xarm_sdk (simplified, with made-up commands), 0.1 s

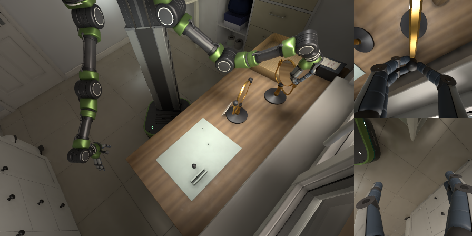R 646 -212 -10, 0 0 -100, 100 0 0, 126, tips 0 -75 146, 12 74 147, -12 74 147. L 253 867 240, 1 0 -100, -20 98 0, 12, tips 0 15 144, 12 -14 146, -12 -15 146. Base. Camera 948 405 946, -53 -17 -83, -11 98 -13
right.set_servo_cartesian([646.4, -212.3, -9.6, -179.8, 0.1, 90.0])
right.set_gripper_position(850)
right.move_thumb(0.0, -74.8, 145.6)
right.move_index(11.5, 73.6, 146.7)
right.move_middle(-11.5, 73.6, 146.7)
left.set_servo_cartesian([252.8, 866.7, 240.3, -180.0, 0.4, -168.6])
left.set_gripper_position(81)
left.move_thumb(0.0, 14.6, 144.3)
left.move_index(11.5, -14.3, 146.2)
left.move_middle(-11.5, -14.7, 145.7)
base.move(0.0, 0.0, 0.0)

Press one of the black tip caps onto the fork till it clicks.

right.set_servo_cartesian([646.3, -212.3, -9.6, -179.8, 0.0, 90.0])
left.set_servo_cartesian([252.9, 867.4, 236.6, -180.0, 0.4, -168.6])
left.set_gripper_position(0)
left.move_thumb(0.0, -12.4, 130.3)
left.move_index(11.5, 11.2, 133.4)
left.move_middle(-11.5, 10.0, 132.9)
base.move(0.0, 0.1, 0.0)
